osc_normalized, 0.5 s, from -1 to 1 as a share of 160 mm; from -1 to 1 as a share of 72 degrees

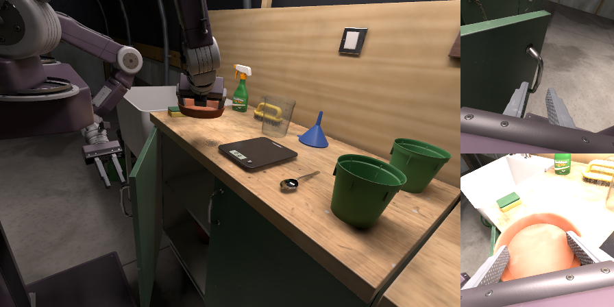R 462 -112 1007, 43 68 -60, 84 -54 -1, 101. L 209 -17 746, 8 -83 -56, -100 -9 0, 33. Camera 82 -741 1196, 57 70 -42, 80 -59 10

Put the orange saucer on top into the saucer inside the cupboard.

[-0.529, -0.379, 0.224, -0.001, 0.000, 0.010, -1.00, 0.000, -0.002, 0.000, 0.000, 0.000, 0.000, 0.40]
